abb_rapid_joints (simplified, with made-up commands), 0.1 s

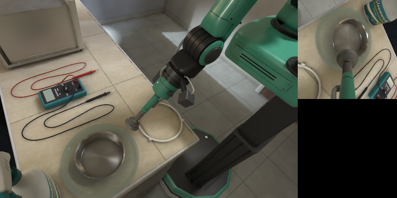R joints -84 23 37 96 1 -11 -69, 113 530 156, 6 56 -82, 44 73 53, 40. Torso joints 921. Camera -86 669 582, 46 -43 -78, -56 -82 12
MoveAbsJ [-84.2,22.7,37.3,96.1,0.7,-10.7,-69.1], v10, fine, tool0;
g_MoveTo 40.0;
Set_torso [921.4];

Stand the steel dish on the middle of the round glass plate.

Stop;
